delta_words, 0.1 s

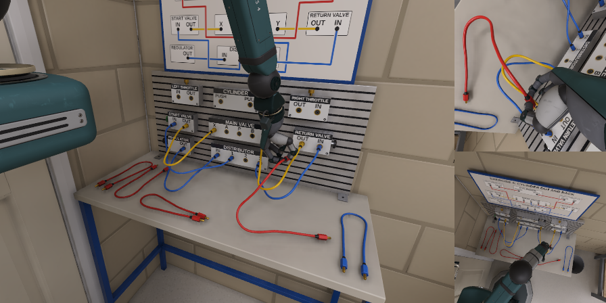R 184 287 617, 74 65 -15, -43 64 64, 1, tips 18 35 106, 22 57 108, 6 46 62. Camera 466, 1 39 92, 100 -2 0

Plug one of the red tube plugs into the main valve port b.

R left 31 up 2 away 46 tipnear 2 ccw 8 close 1t502513493i500486491m500500501
